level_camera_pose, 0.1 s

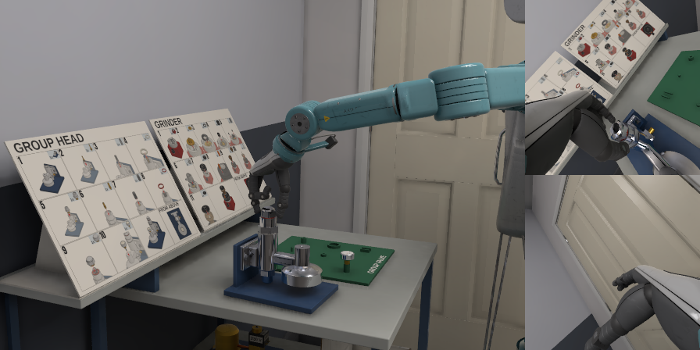R 793 122 1955, -94 1 34, 31 -32 89, 96, tips 15 -12 123, 21 106 124, 4 106 125. L 15 303 1217, 0 100 -1, 78 -1 -63, 27, tips 15 -18 124, 15 -76 125, 6 -43 73. Base. Camera 485, 0 19 98, 100 -1 0
R698531739406501534531468589096t500500500i500500500m500500500 L504576554500600499578499437027t500500500i500500500m500500500 B500500500

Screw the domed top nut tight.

L504576555500600500592500461022t500495500i500505500m500499501
